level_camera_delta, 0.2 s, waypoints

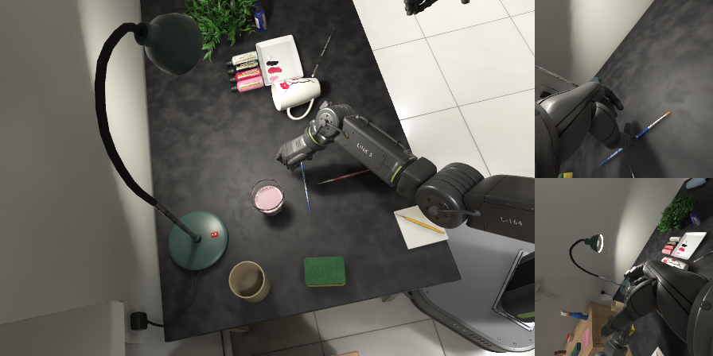R 228 560 577, -46 1 -89, -83 35 43, 81, tips 13 -10 103, 18 89 104, 3 90 105, -11 90 102, -24 88 86. L -57 938 455, -3 100 -8, 99 4 11, 16, tips 14 -19 91, 14 -59 91, 5 -37 62, -8 -33 55, -18 -32 50. Camera 1735, -13 91 40, 99 14 0

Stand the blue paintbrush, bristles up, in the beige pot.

R500500500500500500500 L511536502500500500501t500500500i500500500m500500500r500499499l500500499
